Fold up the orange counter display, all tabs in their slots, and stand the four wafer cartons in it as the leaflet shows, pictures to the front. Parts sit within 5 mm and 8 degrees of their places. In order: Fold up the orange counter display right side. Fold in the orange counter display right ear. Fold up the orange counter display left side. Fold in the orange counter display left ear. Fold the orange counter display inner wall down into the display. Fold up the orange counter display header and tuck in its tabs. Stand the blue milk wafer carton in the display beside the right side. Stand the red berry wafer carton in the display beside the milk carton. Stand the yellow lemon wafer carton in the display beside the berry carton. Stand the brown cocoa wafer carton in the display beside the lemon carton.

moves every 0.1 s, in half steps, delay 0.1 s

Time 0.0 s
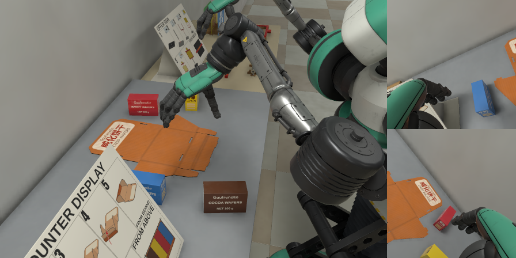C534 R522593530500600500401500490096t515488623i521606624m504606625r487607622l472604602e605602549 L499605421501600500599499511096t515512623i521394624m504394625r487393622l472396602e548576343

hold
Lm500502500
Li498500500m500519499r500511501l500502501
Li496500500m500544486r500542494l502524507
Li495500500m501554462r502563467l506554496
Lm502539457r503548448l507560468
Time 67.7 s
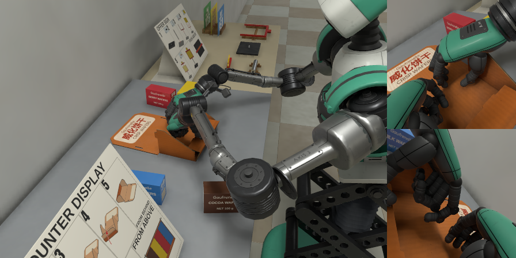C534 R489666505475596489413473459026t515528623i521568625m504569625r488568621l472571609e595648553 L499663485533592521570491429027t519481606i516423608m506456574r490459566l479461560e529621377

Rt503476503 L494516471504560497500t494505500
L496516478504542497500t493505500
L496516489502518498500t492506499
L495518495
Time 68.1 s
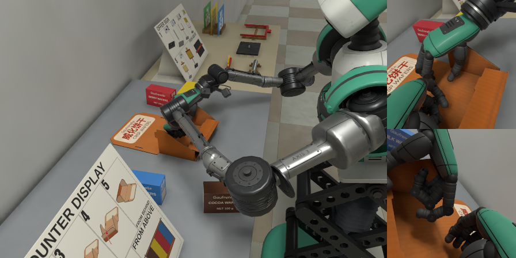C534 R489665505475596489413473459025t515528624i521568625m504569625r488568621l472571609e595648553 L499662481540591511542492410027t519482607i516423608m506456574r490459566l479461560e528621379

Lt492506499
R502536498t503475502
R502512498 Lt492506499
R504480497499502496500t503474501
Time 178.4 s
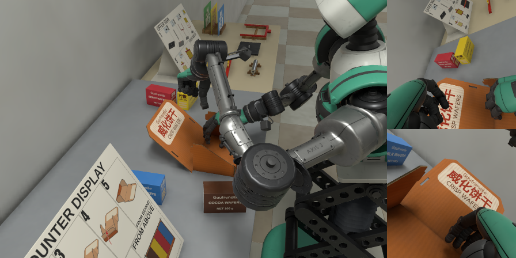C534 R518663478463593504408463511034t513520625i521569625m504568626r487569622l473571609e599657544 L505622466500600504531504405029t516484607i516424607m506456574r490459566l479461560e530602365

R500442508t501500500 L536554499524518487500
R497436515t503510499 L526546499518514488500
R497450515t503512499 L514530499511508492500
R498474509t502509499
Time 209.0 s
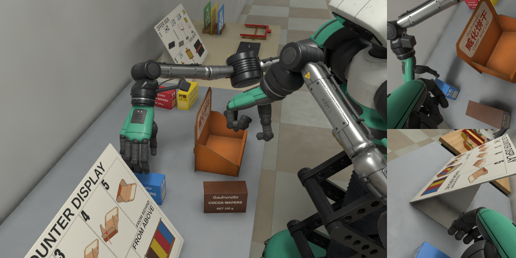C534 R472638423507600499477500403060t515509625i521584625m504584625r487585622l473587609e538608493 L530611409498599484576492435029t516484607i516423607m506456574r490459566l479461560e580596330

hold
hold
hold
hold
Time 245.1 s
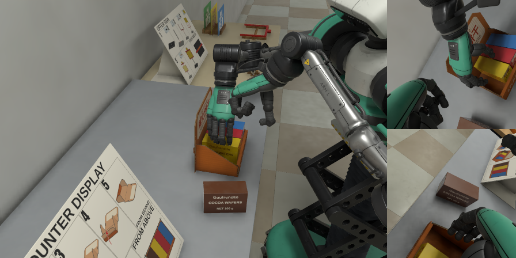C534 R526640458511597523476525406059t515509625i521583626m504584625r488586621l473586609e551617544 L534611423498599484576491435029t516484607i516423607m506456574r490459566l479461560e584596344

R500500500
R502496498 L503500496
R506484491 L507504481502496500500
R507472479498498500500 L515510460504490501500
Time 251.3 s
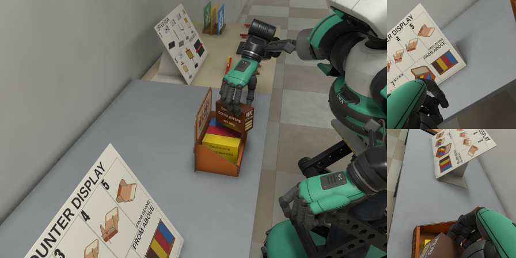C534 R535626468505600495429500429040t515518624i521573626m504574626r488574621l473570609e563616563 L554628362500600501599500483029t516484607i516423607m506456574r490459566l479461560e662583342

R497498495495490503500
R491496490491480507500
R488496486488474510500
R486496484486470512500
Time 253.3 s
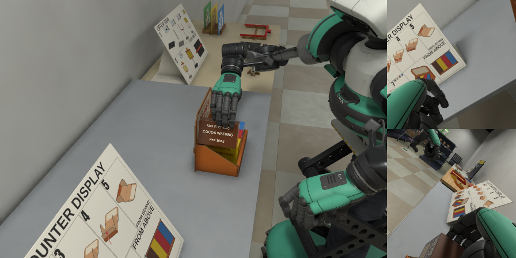C534 R526632457494593464477464410040t514518624i521573626m504574626r487574621l473570609e571628564 L554628362500600500599500483029t516484607i516423607m506456574r490459566l479461560e662583342

R496512489517500497500
R493510479530500493500
R492510474536500490500
R492516474536500492500
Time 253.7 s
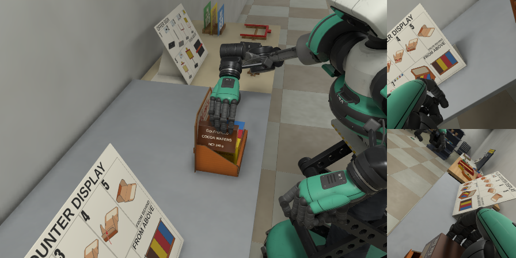C534 R525635454498597478476478405040t514518624i521573626m504574626r487574621l473570609e565627559 L554628362500600500599500483029t516484607i516423607m506456574r490459566l479461560e662583342

R493522481529500495500
R496528487519500497500
R497530491511500498500
R499530494508500499500
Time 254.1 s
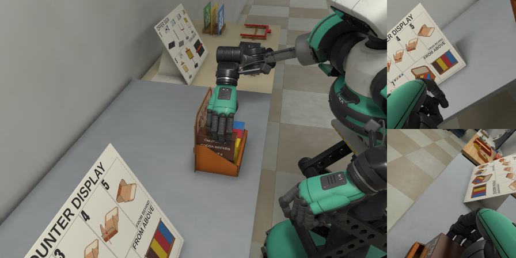C534 R524640451503600496475497403040t514518624i521573626m504574626r487574621l473570609e557624549 L554628362500600500599500483029t516484607i516423607m506456574r490459566l479461560e661583342

R503528496
R504526499502500498500
R504524499
R502520498
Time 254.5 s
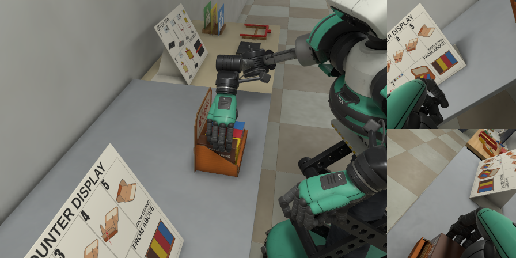C534 R525646451504600499475500403040t514518624i521573626m504574626r487574621l473570609e557626548 L554628362500600501599500483029t516484607i516423607m506456574r490459566l479461560e661583342

R500512500
R500504500
hold
hold
R502504500
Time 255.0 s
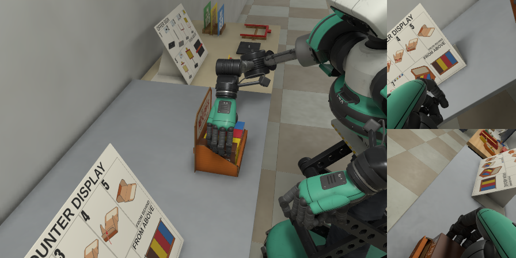C534 R525648451504600499475500403040t514518624i521573626m504574626r487574621l473570609e558627548 L554628362500600501599500483029t516484607i516423607m506456574r490459566l479461560e662583342

R500508500
R500508500
R500508500
hold
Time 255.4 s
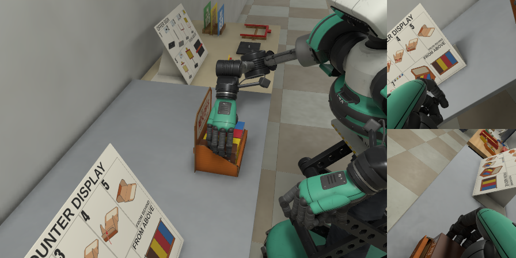C534 R525649451504600499475500403040t514518624i521573626m504574626r487574621l473570609e558628548 L555628362500600500599501483029t516484607i516423607m506456574r490459566l479461560e662583342

hold
R500504502t500510498i500494499m500497499r500499500
R500498502t499500500i500499500m500499500r500500501
Rt500499500i500501500m500501500r500501500l500501500
R500498500t500499500i500502500m500502500r500502500l500502500
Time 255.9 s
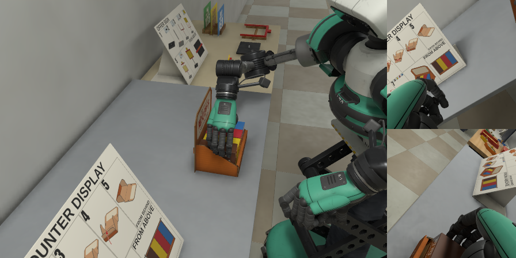C534 R525649451504600500475501403043t514516624i521574626m504574626r487574622l473570609e558628548 L554628362500600501599500483029t516484607i516423607m506456574r490459566l479461560e662583342

R500494500t500499500i500502500m500502500r500503499l500503500
R500490500t500498500i500502500m500503500r500503500l500504500
R500480500t500493500i500508500m500508500r500508500l500511500e494486501
R502468500l500513500
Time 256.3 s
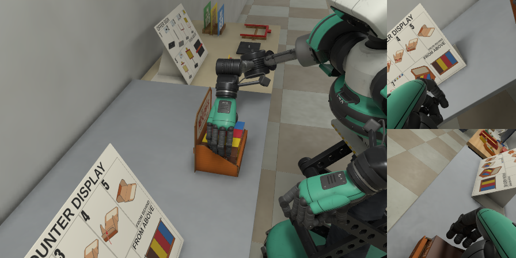C534 R525648451504600499475500403048t514514624i521577626m504578626r487578622l473574609e558627548 L554628362500600500599500483029t516484607i516423607m506456574r490459566l479461560e662583342

R508454499r500505500
R515446496t501499500
R513462496l500502500
hold
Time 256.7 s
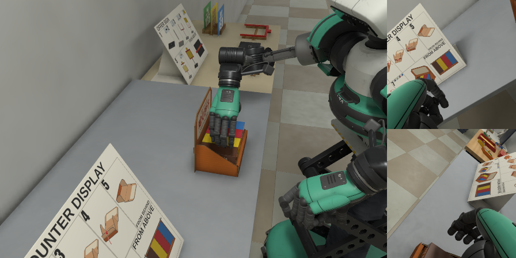C534 R527638450504600499475500403059t515509624i521584626m504584626r487584622l473586609e555623547 L554628362500600500599500483029t516484607i516423607m506456574r490459566l479461560e662583342

hold
hold
hold
R503488507
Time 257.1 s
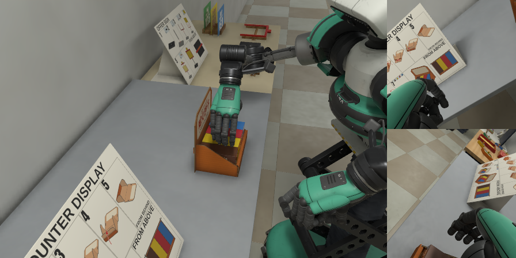C534 R527638450504600499475500403059t515509624i521584626m504584626r487584622l473587609e555623547 L554628362500600501599500483029t516484607i516423607m506456574r490459566l479461560e662583342

R507474517
R516460541
R526454563
R536454589
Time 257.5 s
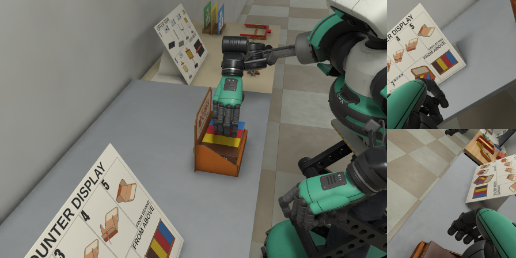C534 R529632456504600499475500403059t515509624i521584626m504584626r487584622l473587609e556621550 L554628362500600501599500483029t516484607i516423607m506456574r490459566l479461560e662583342

R542458602
R544462604
R541468596
R531476572
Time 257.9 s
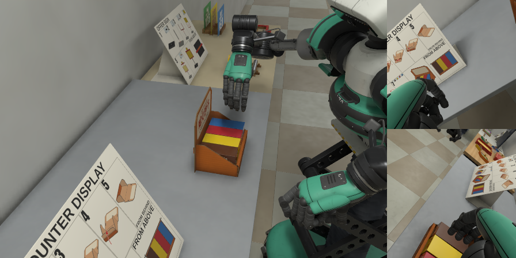C534 R538623476503600499475499403059t515509624i521584626m504584626r487584622l473587609e567616566 L554628362500600501599501483029t516484607i516423607m506456574r490459566l479461560e662583342

R521484548
R508492524
hold
R500500500
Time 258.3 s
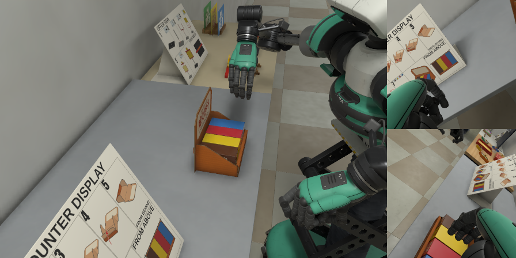C534 R541620485503600499475500403059t515509624i521584626m504584626r487584622l473587609e576612575 L555628362500600501599501483029t516484607i516423607m506456574r490459566l479461560e662583342

R500500500502500500500
hold
hold
hold
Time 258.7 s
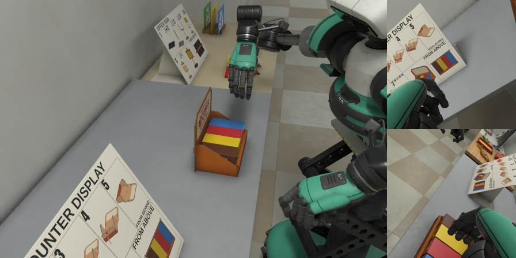C534 R541620485503600500475501403059t515509624i521584626m504584626r487584622l473587609e576612575 L554628362500600500599500483029t516484607i516423607m506456574r490459566l479461560e662583342

hold
hold
hold
hold
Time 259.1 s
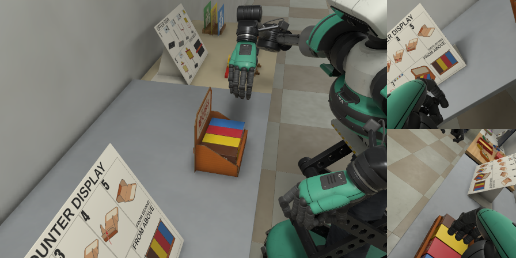C534 R541621485503600500475501403059t515509624i521584626m504584626r487584622l473587609e576612575 L554628362500600500599500483029t516484607i516423607m506456574r490459566l479461560e662583342

hold
hold
hold
hold
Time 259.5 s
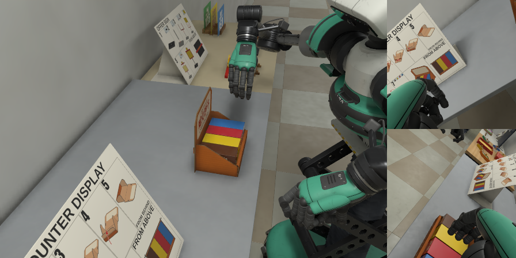C534 R541621485503600500475501403059t515509624i521584626m504584626r487584622l473587609e576612575 L554628362500600501599500483029t516484607i516423607m506456574r490459566l479461560e662583342

done
